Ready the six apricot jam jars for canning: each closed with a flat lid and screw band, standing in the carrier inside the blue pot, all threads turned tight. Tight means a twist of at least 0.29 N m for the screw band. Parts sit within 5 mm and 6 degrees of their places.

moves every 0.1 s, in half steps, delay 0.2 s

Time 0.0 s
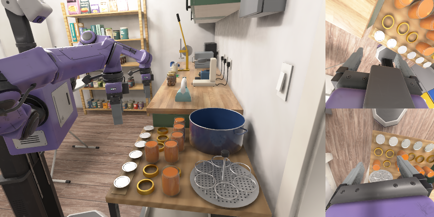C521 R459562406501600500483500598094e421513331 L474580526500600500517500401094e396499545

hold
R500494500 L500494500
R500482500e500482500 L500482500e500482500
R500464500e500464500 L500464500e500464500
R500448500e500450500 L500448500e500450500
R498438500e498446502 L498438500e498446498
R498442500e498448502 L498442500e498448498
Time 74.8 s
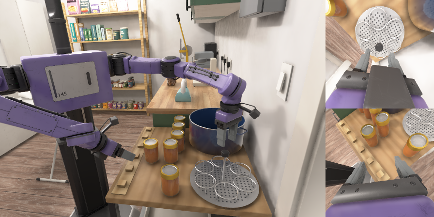C521 R460602408545571554576500436082e365519363 L558595408500600500582500558054e510532476

hold
hold
hold
L499500498
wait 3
L498526499
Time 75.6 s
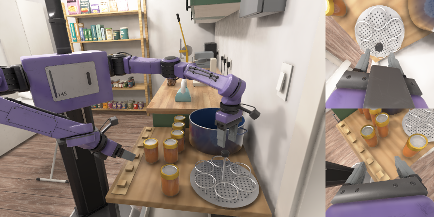C521 R460602408546571554576500435082e365519363 L558595408500600500582500558054e509532476

L496552499
L496570499
L498566499
L500556500
L500540500
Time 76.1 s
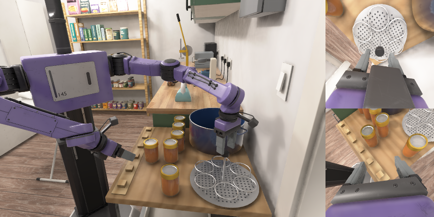C521 R460602408545571554576500435082e365519363 L557607407500600500582500558054e508536474

L500522500
hold
L500502500
hold
hold
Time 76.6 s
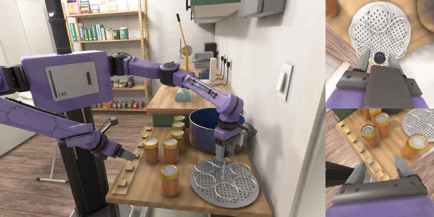C521 R460602408545571554576500436082e365519363 L557611407500600500582500558054e507539473

L500500500500500500466
hold
hold
hold
R505500505505502495500 L499480502500498500500
R518500514515506486500 L499446504500494500500
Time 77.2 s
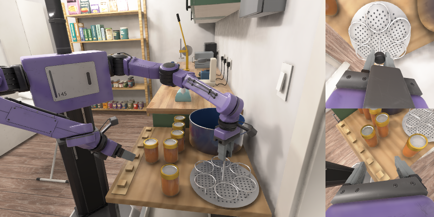C521 R460602408545571554576500436082e365519363 L557611407500600500582500558029e507539473

R533500522527510476500 L502406508500484500500e517462533
R543498528536516466500 L501376512499476498500
R547498529543520458500 L501362518499468498500
R551498528544522453500 L501358520500466500500
R555504529543522451500 L504366532501462502500
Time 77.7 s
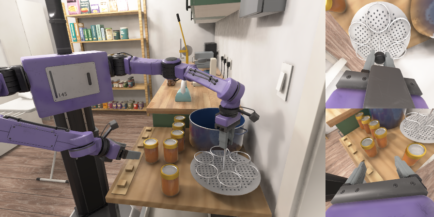C521 R468602413562548562571500429082e359540362 L558592410501600500573499568029e511530480

R558512530541522450500e477692587 L507378550500460500500
R555526527536520455500e492670603 L513406579500458500500e517462580
R546538525526516466500e508628601 L516438608498460501500
R537544523515512479500e521584581 L520466625499462502500
R531548523e528550559 L521480627498466501500
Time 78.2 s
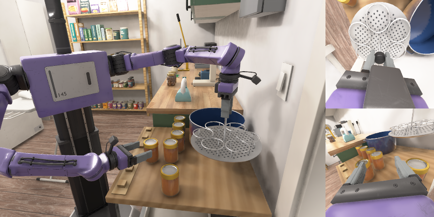C521 R480606419580505560560500420082e356577378 L560568423501600500548499588029e514519494

R525548518e530532544 L518486617500468500500
R521546515 L512488602500472500500
R516538514 L509488582501478502500
R513530511 L508488562500484500500
R508520508 L504492540500488500500
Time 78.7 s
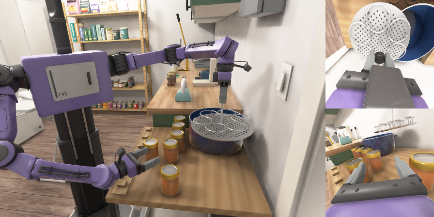C521 R486617424582500558558500418082e363585389 L564566450500600500524500597029e514520516

L503494520
R500502500
hold
hold
hold
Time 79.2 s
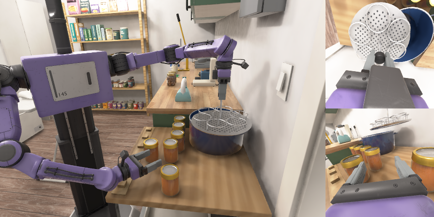C521 R487619424582500558558500418082e365586391 L565565454500600500520500598029e514520520

hold
hold
hold
R498498499 L496494501
hold
hold
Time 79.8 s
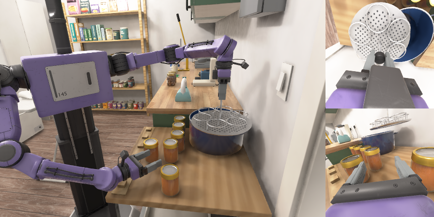C521 R487619424582500558558500418082e365586391 L565565454500600500520500598029e514520520

hold
L504496530
L508498562
L514498592500498500500
L514498600500496500500
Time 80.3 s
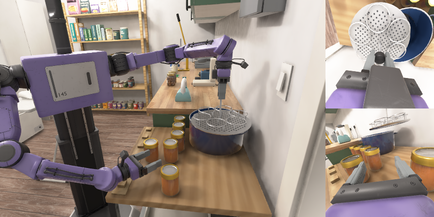C521 R487619424582500558558500418082e365586391 L565565458500600500520500598029e513521524

L514498602
L513500598500496500500
L512510584
L509524566
L504538538
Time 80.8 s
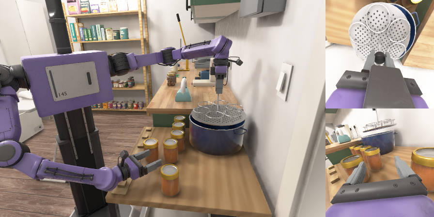C521 R487619424582500558558500418082e365586391 L569567483500600500518500598029e508526538

L500546516
L499552502
L498562499
L498578499
L496594501
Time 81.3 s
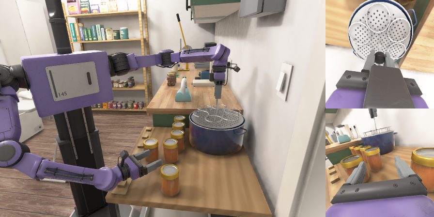C521 R487619424582500558558500418082e365586391 L570578486500600500518500598029e506528541

L498602501
L498602501
L498590499
L498576501
L498554501
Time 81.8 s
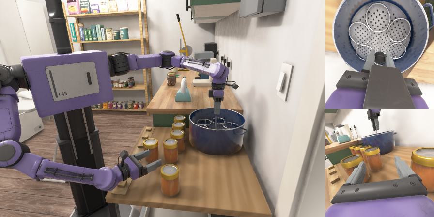C521 R487619424582500558558500418082e365586391 L569601486500600500518500598029e507530540

L498538501
L498518501
hold
hold
hold
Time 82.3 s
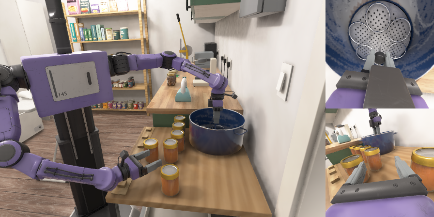C521 R487619424582500558558500418082e365586391 L569610486500600500518500598029e508531538

hold
L499498498500500500540
L499498498500500500540
L498496499500500500540
L498492501502498499521
L498466499502496499500
L491440490500488500500
